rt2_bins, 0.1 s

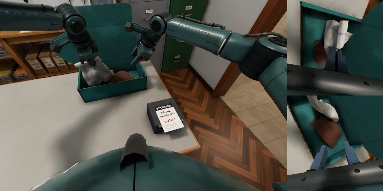R 623 15 167, 33 48 -81, 93 -1 37, 40. L 594 201 170, 36 8 -93, 90 22 37, 3. Base. Head -3 49. Camera 107 -4 490, 66 -3 -75, -5 -100 0

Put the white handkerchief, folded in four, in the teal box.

0 128 128 128 128 128 128 161 123 126 120 125 134 128 245 128 128 128 128 128
